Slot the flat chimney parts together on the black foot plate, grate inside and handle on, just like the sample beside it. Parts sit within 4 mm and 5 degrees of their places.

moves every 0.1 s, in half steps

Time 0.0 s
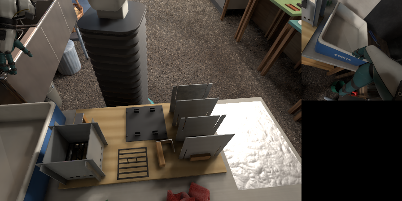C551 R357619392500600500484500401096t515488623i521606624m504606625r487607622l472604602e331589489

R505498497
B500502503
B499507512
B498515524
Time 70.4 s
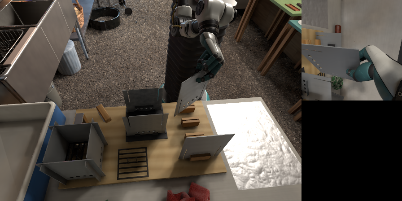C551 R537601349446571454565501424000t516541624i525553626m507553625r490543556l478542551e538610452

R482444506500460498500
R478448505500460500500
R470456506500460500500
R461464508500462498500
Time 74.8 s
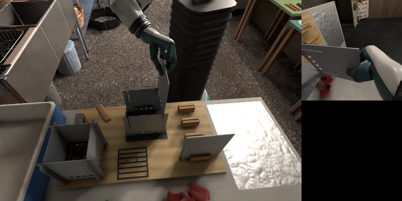C551 R508597351510571430599500513000t516540624i525552625m505552625r490543556l478542551e484580456

R499544504500502498500
R501546506
R499544506
R499538506500500498500
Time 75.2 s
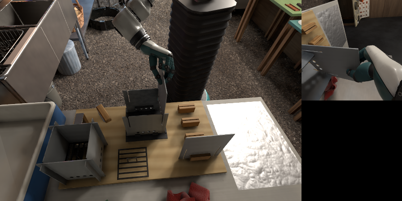C551 R508607351509571430599499512000t516540624i525552625m505552625r490543556l478542551e485583458

R501528504
R501512504
hold
hold
hold
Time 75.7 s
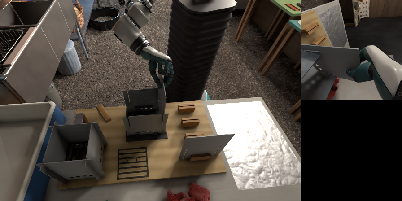C551 R507612351510571431599498512000t516540624i525552625m505552625r490543556l478542551e485585458

R503492505
R503494505
R503502503
R503510503
R502516502
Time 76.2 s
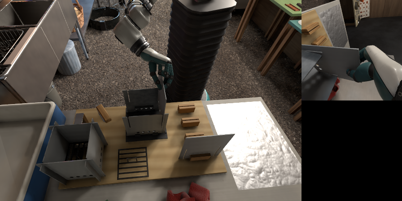C551 R508614351510571431599498512000t516540624i525552625m505552625r490543556l478542551e486586458

R501514504t500521491i495487494m500492496
R503508505
R503498505
Ri499488495
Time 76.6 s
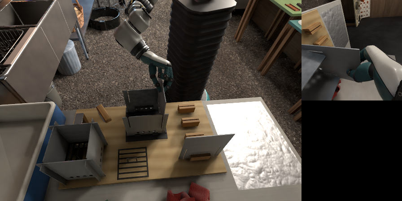C551 R507616351510571431599498512000t515540624i521552625m506552625r490543556l478542551e486587458

hold
hold
hold
R502500500504500501500
R501508494508500500500
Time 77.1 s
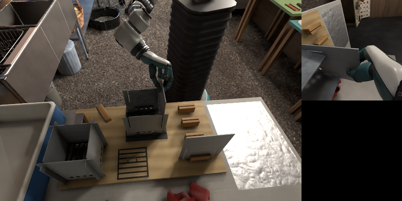C551 R507617351510572431599498512000t516540624i525552625m506552625r490543556l478542551e487587457

R502514492510500500500
R503514495510500500500t498521491i496487494
R503516505504500501500
R501520515498500500500
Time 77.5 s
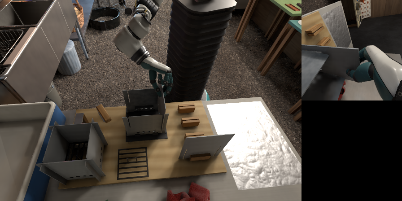C551 R508621349510576436599497512000t516540624i525551625m506552625r490543556l478542551e493588453

R499522524494500499500
R500522527492500500500
R501524525492500500500
R499524520492500500500
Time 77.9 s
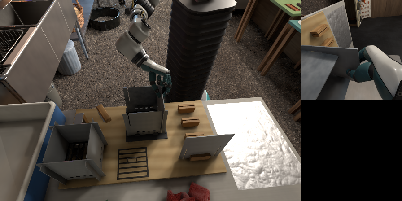C551 R507627353511573432599497512000t515540624i525551625m506552625r490543556l478542551e488590459

R501530513
R503534507
R503528505
R503520505
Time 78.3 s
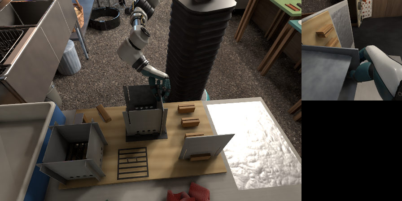C551 R507634354511571431599497512000t516540624i525551625m506552625r490543556l478542551e488593461

R503514505
R503512505
R503504505
hold
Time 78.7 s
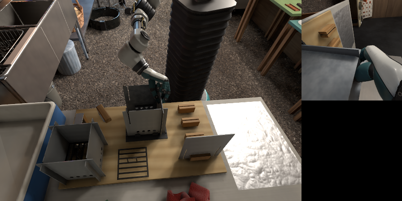C551 R507637354511571430599497512000t515539624i525551625m506552625r490543556l478542551e489594461

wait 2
R502502502t500511496i497494497m500497498
Rt501500500i500500501m500500501
Rt500498500i501502500m500502500
Rt500496500i501505500m500504500
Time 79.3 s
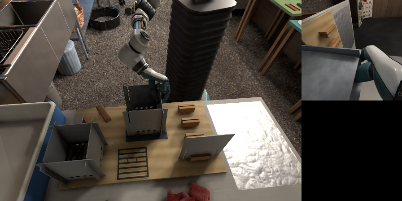C551 R507638354511571430599497512000t515537625i525552626m506553626r490543556l478542551e490594461

Rt500490500i502511499m500512500r500499502l500499501
Rt501486499i500515500m500514500r501497503l501498505
Rt501486499i499511500m500510500r500498506l500499503
Rt500494500i498505500r500499504l501498505
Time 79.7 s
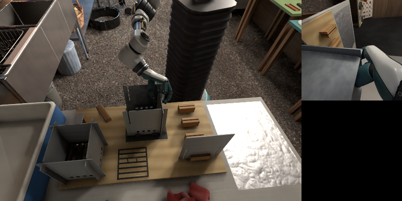C551 R507638354511571431599497512027t515524624i525566625m506566625r490540559l478540555e490594460

Rt500500501l501499504
Rr500500502
Rt500503500r500500502
Rr500500502l500500502
Rr500500502
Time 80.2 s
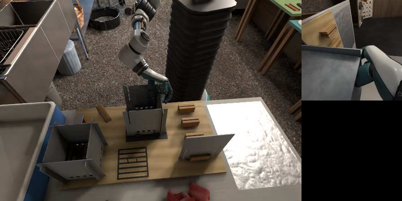C551 R507638354511571431599497512027t515525624i524567625m506567625r490540564l479539560e490594460

Rr500500502
Rr500500502
R502492502
R502470502
R503446503500502498500t500501500
R508434502505510495500
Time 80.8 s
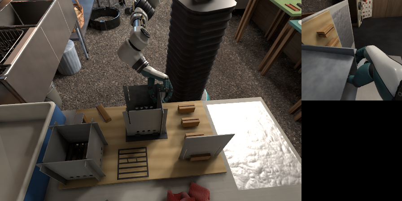C551 R507633354511571431599497512027t515526624i524567625m506567625r490540566l479539560e488592461

R512442501512518492500
R515458499517524489500t500505499i499498500m500498499r500500499l500500499
R515474497519528488500t499500500i500501500m501500500r500499500
R517484496520530486500t500504500i499499500m500498500r500500499
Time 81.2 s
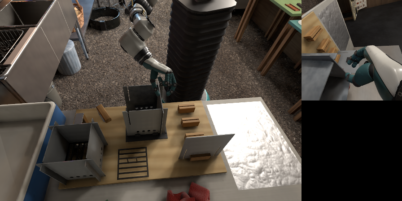C551 R509625354505578438599490496023t515529624i524566625m506566625r490540566l478539559e486590462

R517484496520532486500t500499500i500500501m500500501r500500501l501500500
R517484498520532486500t500499500i500499500
R517484498520532486500
R517484498520530486500
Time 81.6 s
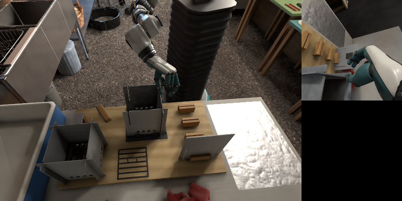C551 R512623353501586449594482472023t515528624i524566625m506566626r490540566l479539559e488592461

R517484496520530486500
R515484495521530488500
R517484498521532488500
R515484497520532486500
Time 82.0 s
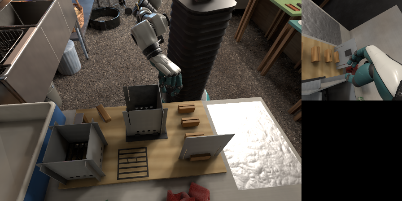C551 R515620352499592462584480449024t515527624i524566625m506566626r490540566l479539559e492595459

R515486497520532486500
R515484495520530486500
R515484497522530486500
R513484497521530488500
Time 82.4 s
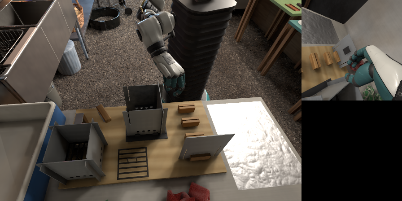C551 R518618352503597476568481430024t515527624i524566625m506566626r490540566l479539559e497596456

R515486497519532488500
R515486497519532488500
R515484497520530486500
R513484497520530486500
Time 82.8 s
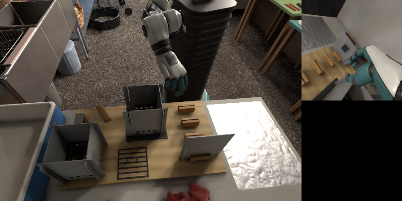C551 R520616351507599487552486416024t515527624i524566625m506566626r490540566l479539559e502597452

R513486497519530488500
R511488498517526489500
R508488500512518492500
R506492501507510495500
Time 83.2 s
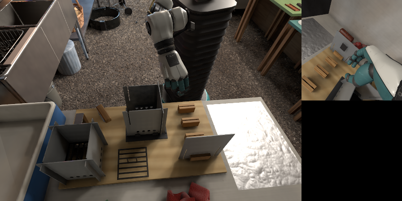C551 R523614350515599498532494406024t515527624i524566625m506566626r490540566l479539559e507596448

hold
hold
hold
B500499500
B500496502
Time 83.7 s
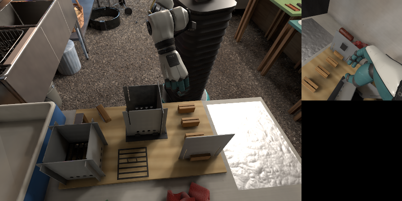C551 R523614350515599500531495405024t515527624i524566625m506566626r490540566l479539559e508596448

B499491504
B498485505
B497480507
B497475509
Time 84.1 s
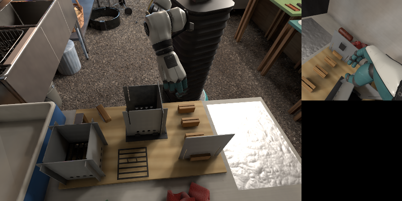C551 R520614348515599500532495405024t515527624i524566625m506566626r490540566l479539559e503596446

B497470511
B497467512
B496463514
B496460515
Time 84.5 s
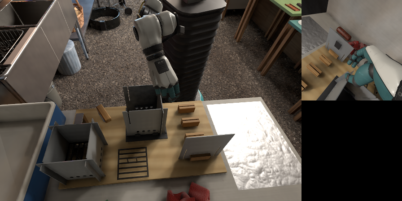C551 R513614342515599501535495407024t515527624i524566625m506566626r490540566l479539559e493596439

B496456516
B496454517
B495451518
B495451518
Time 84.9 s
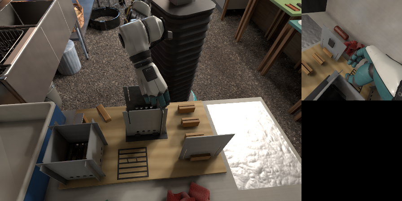C551 R504614334515599501540495408024t515527624i524566625m506566626r490540566l479539559e479596430

B495450519
B495449519
B495449519
B495450518
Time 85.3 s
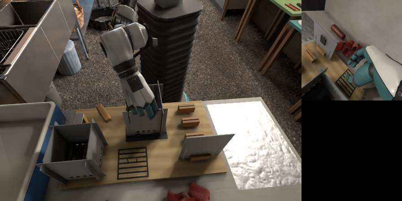C551 R494614325515599502545495411024t515527624i524566625m506566626r490540566l479539559e464596419

B495451518
B496453518
B496454517
B495457515
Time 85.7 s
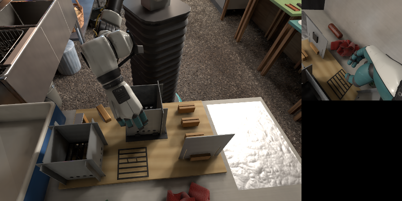C551 R487614315515599503550495413024t515527624i524566625m506566626r490540566l479539559e451596407

B494461512
B495464513
B497468512
R506492508 B498473511
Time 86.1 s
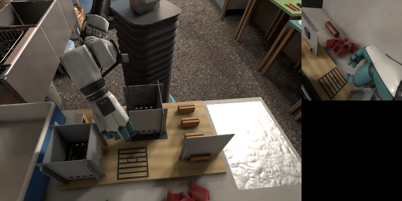C551 R478614307515599504553495415024t515527624i524566625m506566626r490540566l479539559e440596399

B499478509
B499483507
B499488505
B499492503
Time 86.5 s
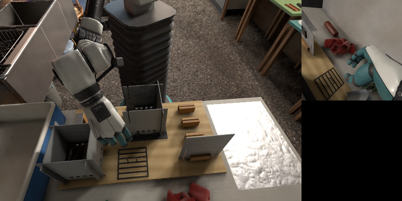C551 R476614303515599504555495416024t515527624i524566625m506566626r490540566l479539559e436596394

hold
hold
hold
hold
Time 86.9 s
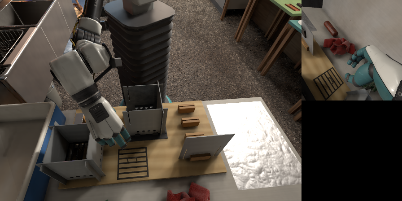C551 R476614303515599504555495416024t515527624i524566625m506566626r490540566l479539559e435596393

hold
hold
hold
hold
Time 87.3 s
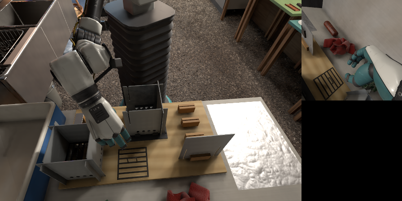C551 R475614303515599504555495416024t515527624i524566625m506566626r490540566l479539559e435596393

hold
Ri500501501
Rt500494501i500508502m500504500r500500502
Rt500481503i499520503m500515502r499500518l501498509
Rt500472502i498532500m499526502r498514542l500503531
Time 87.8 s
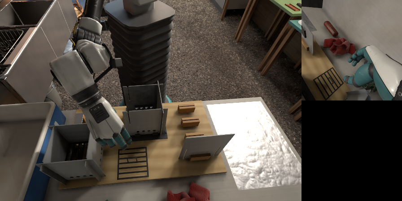C551 R476614303515599504555495416038t515520626i524575628m506572626r490539572l479538561e435596393

Rt501471499i497530497m498529501r497550552l496529547
Rt501478496i498519496m498520499r498562535l490562533
Rm499515498r499550511l493559511
Rm500508498r500521500l498531497
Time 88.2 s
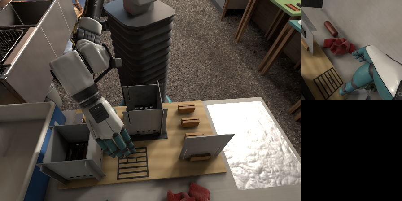C551 R475614303515599504555495416096t515489623i521605624m504603626r487601623l471597606e435596393

Rr500509498l501510496
R502502502500502500500t500508501i500488501m500493499r500493499l501494503
R502520502504508499500t500511501i500484501m500489499r500490499l501493503
R503544505511514496500t500515501i500486501m500488500r500489500l501491504
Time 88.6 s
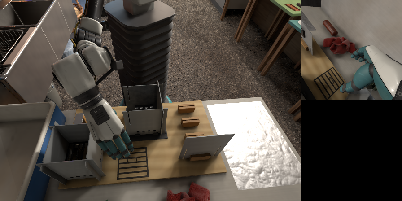C551 R476617303516599505552496414082t516497624i521592625m504597625r487596622l472594608e436596393

R505568505518522494500t499512500i500489500m500488500r500488500l500491502
R507584504520526492500t499512500i500488500m500488500r500488500l500485501
R507590504520528494500t500513500i500489500m500488500r500488500
R509588506520530494500t500512500i500488500m500488500r500488500l500489500
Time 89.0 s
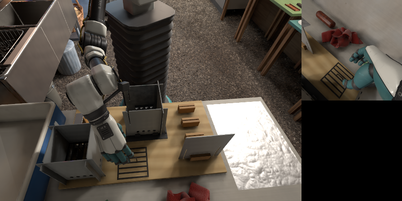C551 R477635303522596516535507407052t515513625i521578626m504582625r487581622l472578609e440600395

R509586506520530494500t500510500i500488500m500488500r500488500l500490500
R507584506520528494500t500509500i500494500m500488500r500488500l500495500
R505570503515522495500t500509500i500494500m500493500r500495500l500496500
R503550503511516496500t500503500m500495500r500495500l500498500
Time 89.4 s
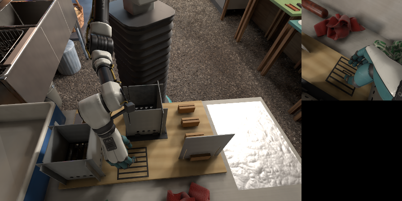C551 R479650304529593523520518404032t515523625i521569626m504570625r487569622l472571609e446602396

R503524505505510497500t500504500m500497500r500498500
R501504504t500503499i500497499m500498500
Rt500501500i500499500
Rt500501500
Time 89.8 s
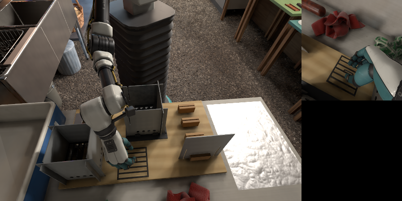C551 R479653304532592524516520403025t515526624i521566626m504567625r487567622l472569609e447602396

Ri500501500
hold
hold
R500494502
hold
hold
R502496502
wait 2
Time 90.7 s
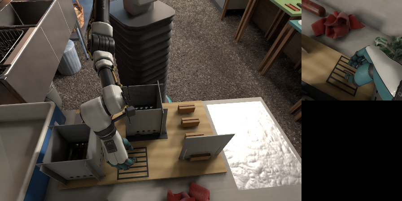C551 R479653304532592524516520403025t515527624i521566625m504567625r487567622l472569609e448602396

R499508504
R499526506
R501540506
R501540504
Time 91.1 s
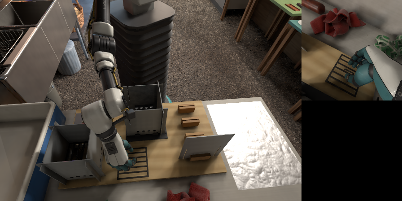C551 R479658304532592524516520403025t515527624i521566625m504567625r487567622l472569609e449602396

R499534504
R499530504
R501518504
R501506504
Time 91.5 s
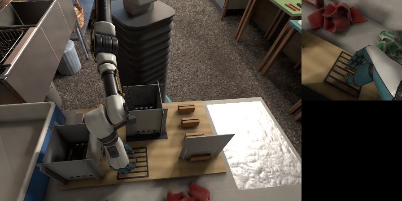C551 R479665304532592524516520403025t515527624i521566625m504567625r487567622l472569609e451601395

hold
Rt500502500i500498500m500498500r500497500l500497500
Rt500505500i500496500m500495500r500495500l500495500
Rt500505500i500496500r500494500l500495500
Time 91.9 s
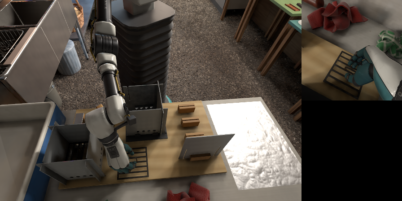C551 R479666304532592524516520403021t515529624i521564625m504565625r487565622l472566609e451601395

Rt500505500i500496500m500495500r500494500l500494500
Rt500504500i500496500m500495500r500494500l500494500
Rt500504500i500495500m500495500r500494500l500494500
Rt500504500i500495500m499495500r500494500l501494500
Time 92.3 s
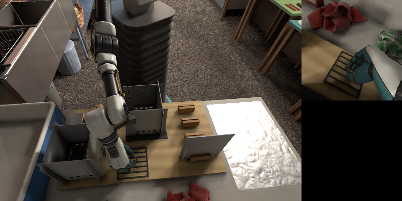C551 R479666304532592524516520403009t515534624i521559625m505558625r487557622l472559609e451601395

Rt500505500i500495500m499495500r500494500l501494500
Rt500505500i500495500m500495500
Rt500505500i500495500m500495500r500499499
Rt500502499i500499499m500500499r501498499l500497500
